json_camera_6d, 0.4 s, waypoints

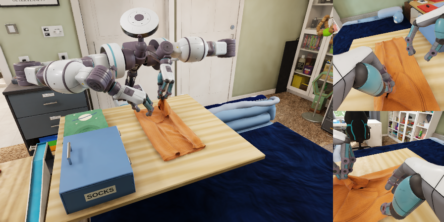R -112 -6 978, 20 58 79, 93 13 -34, 36, tips 21 30 154, 30 86 155, 6 86 155. L -32 -82 1097, -30 90 32, -52 -43 73, 0, tips 18 -53 153, 29 -61 154, 6 -65 156. Base. Camera 1407, -2 -89 -46
{"right": {"position": [-0.112, -0.006, 0.978], "rotation": [0.299, -0.805, 0.512, 0.932, 0.131, -0.337], "gripper": 0.036, "thumb": [0.021, 0.030, 0.154], "index": [0.030, 0.086, 0.155], "middle": [0.006, 0.086, 0.155]}, "left": {"position": [-0.032, -0.082, 1.097], "rotation": [-0.798, -0.054, -0.600, -0.523, -0.433, 0.734], "gripper": 0.000, "thumb": [0.018, -0.053, 0.153], "index": [0.029, -0.061, 0.154], "middle": [0.006, -0.065, 0.156]}, "base": [0.000, 0.000, 0.000]}

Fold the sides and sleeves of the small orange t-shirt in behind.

{"right": {"position": [-0.117, -0.017, 1.011], "rotation": [0.401, -0.870, 0.287, 0.822, 0.203, -0.531], "gripper": 0.036, "thumb": [0.021, 0.030, 0.154], "index": [0.030, 0.087, 0.155], "middle": [0.006, 0.086, 0.155]}, "left": {"position": [-0.033, -0.082, 1.097], "rotation": [-0.798, -0.053, -0.600, -0.523, -0.433, 0.734], "gripper": 0.000, "thumb": [0.025, -0.083, 0.141], "index": [0.028, -0.042, 0.146], "middle": [0.007, -0.054, 0.149]}, "base": [0.000, 0.000, 0.000]}
